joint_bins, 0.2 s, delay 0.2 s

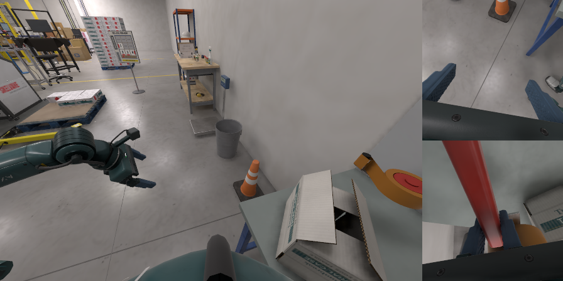R joints 28 96 -40 68 113 -78 -74, 348 -649 223, 17 18 -97, -72 70 1, 22. L joints 60 76 -63 132 -107 64 -3, 416 234 239, 42 -29 -86, -81 -55 -21, 106. Torso joints 447. Base. Camera 116 4 607, 79 3 -62, 4 -100 0

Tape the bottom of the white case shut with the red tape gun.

131 120 138 130 126 121 161 1 134 110 125 129 124 142 116 245 128 128 128 128
